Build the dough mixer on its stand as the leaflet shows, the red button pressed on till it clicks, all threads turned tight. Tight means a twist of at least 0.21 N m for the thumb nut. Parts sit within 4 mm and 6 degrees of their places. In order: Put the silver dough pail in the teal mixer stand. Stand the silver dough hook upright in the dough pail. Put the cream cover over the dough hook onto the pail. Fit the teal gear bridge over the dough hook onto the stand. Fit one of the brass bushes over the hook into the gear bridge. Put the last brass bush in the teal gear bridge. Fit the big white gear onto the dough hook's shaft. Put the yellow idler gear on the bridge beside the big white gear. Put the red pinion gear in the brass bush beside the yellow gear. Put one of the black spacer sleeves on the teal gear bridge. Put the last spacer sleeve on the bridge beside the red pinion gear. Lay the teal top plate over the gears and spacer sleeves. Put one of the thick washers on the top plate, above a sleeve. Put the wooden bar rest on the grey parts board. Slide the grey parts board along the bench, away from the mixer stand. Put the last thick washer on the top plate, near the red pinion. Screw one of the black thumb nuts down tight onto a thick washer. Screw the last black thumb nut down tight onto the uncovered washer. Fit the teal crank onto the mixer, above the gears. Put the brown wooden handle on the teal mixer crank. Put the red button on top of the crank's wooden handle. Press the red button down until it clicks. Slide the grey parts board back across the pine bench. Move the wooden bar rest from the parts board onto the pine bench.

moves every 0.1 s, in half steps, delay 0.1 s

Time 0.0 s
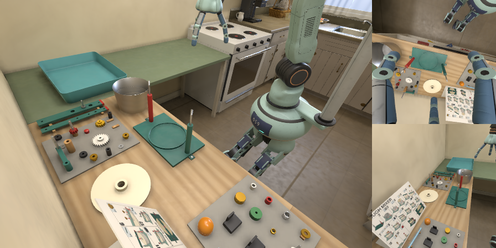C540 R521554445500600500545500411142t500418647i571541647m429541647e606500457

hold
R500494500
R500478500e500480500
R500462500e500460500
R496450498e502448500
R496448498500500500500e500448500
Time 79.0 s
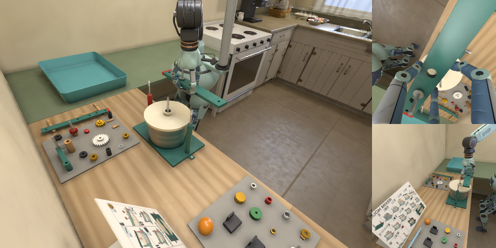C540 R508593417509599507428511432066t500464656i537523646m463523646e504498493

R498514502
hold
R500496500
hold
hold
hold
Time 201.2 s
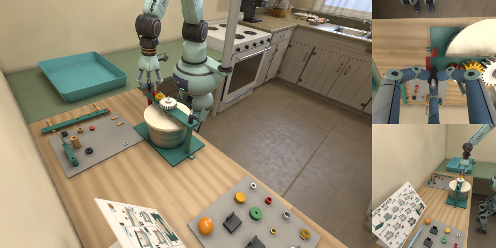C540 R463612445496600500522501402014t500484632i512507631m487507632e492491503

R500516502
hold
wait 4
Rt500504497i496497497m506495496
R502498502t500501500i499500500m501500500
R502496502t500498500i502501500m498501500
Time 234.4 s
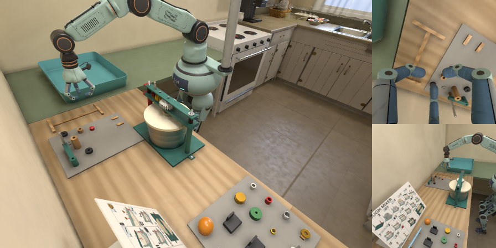C540 R376634445501600500565499424037t500473632i523513632m477513633e441545492

R464584512
R484568504
R496546500
R500522498
hold
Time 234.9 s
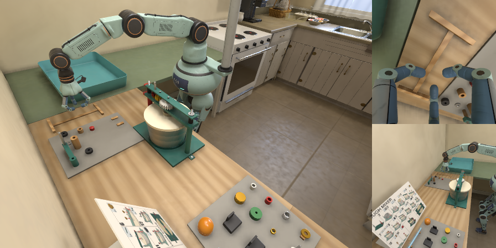C540 R369651448500600500567500426037t500473632i523513632m477513633e437559492

hold
hold
hold
R500514500500498500500
R500532500
R500546500
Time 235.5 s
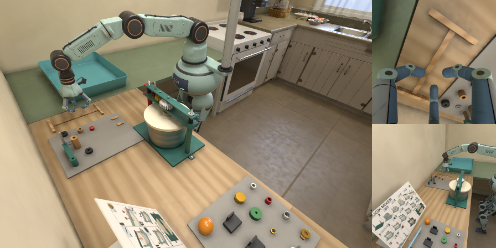C540 R369653448500600500568500426037t500473632i523513632m477513633e437560492

R500550500
R500546500
R500534500
R500520500500500500500
R500512500
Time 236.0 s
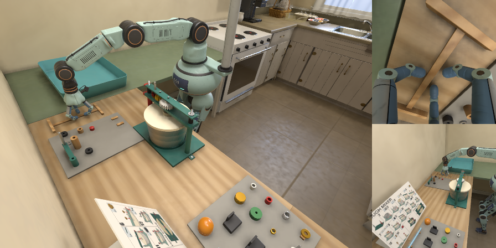C540 R369664448500600500568500427037t500473632i523513632m477513633e437570492

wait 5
R500502500
Rm499500500
R500504500
hold
Ri500500501
Rm499500501
hold
Rt500505501i496498501m504498501
hold
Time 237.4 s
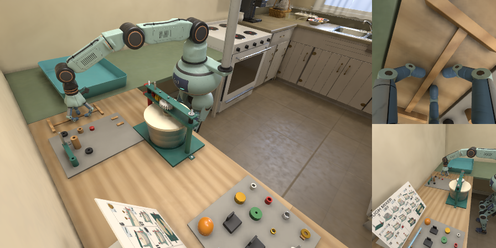C540 R369666448500600500568500427037t500473632i523513632m477513632e437572492

Ri496498500
Rt500503500i496497500m504497500
Rt500503500i496497500m504497500
Rt500503500i496498500m504497500
Rt500501500i496498500m504498500
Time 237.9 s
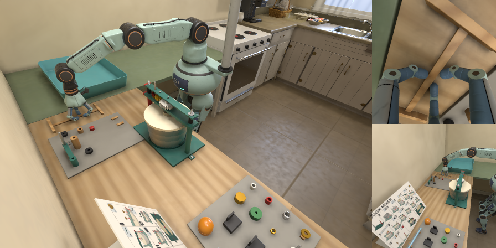C540 R368666448500600500568500427025t500479633i517510632m483510632e437572492

Rt500498500i496498500m504498500
Ri496497500m504497500
Ri496497500m504497500
Ri496497500m504497500
Ri496497500m504497500
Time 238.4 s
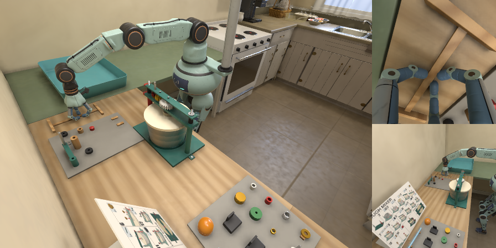C540 R369666448500600500568500427018t500478632i512507632m487507633e437572492

Ri496497500m504497500
R500504502i496497500m504497500
Ri496497500m505497500
Ri500499500m505497500
Rt500503499i499499499m501499499
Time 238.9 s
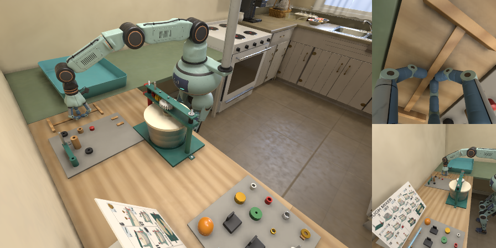C540 R369666448500600500568500427012t500476633i508505633m492505633e437572492

Rt500506498i495497496m504497496
Rt500509496i491495493m507495493
Rt500511495i489493491m510493491
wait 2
R502500500
R502498500
R500494500
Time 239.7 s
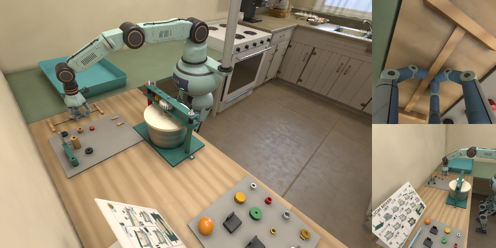C540 R369666448500600500568500427010t500478633i507506633m493506633e437571492

R498488500
R498484500
R500482500
R500480500
R500480500
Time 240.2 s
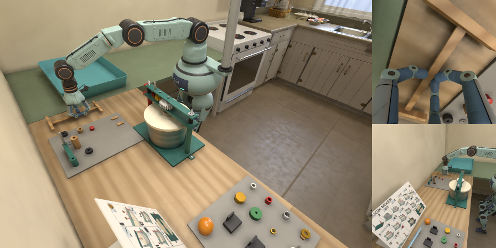C540 R369662448500600500568500427010t500478633i507506633m493506633e437568492

R500484500
R500488500
hold
hold
hold
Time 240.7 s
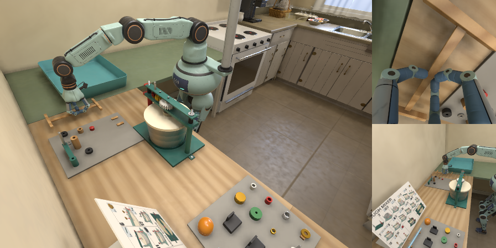C540 R368659448500600500568500427010t500478633i507506633m493506633e437565492

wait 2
R500490500
R502478500
R504462498500502500500
R508452494500508500500
R520452484500526500500
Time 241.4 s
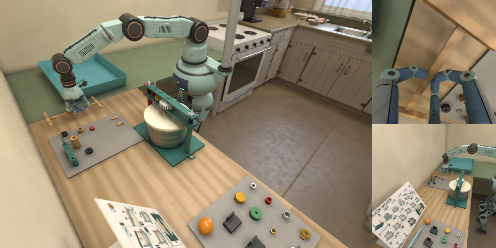C540 R369654448500600500567500426010t500478633i507506633m493506633e437561492

R536458474500544500500
R548472464500554500500
R556488458500556498500
R562498454500554498500
R564504454500552500500
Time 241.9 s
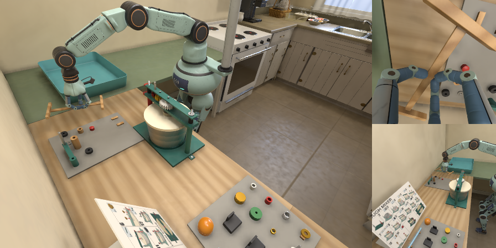C540 R379645440500600500533500406010t500478633i507506633m493506633e443549488

R566508452500552500500
R566512452500552498500
R562514454500552498500
R562516454500552500500
R564518454500552500500
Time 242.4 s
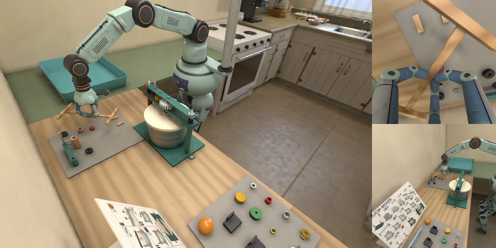C540 R397648427500600500484500401010t500478633i507506633m493506633e451544481

R562520454500552500500
R558528458500554500500i490491491
R550532462500554500500
R540536472498546498500
R526538482498534498500
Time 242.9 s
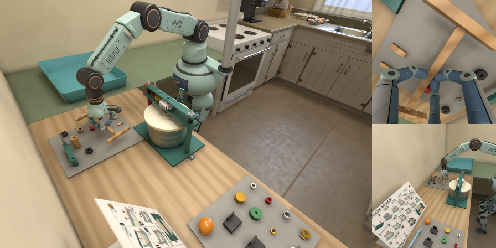C540 R413654415500600501438500421010t500478633i507506633m493506633e459547473

R512534492500518500500
R504530496500506500500
R502520498
R502512500
R500506500
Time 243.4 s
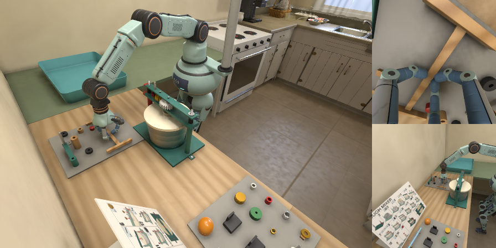C540 R417663412500600500426501432009t500478633i506506632m494506632e460553470

hold
hold
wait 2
R500498500t500505497i495495496m505496496
Rt500500499i499500500m501500500
R500498500t500498500i502501500m498501500
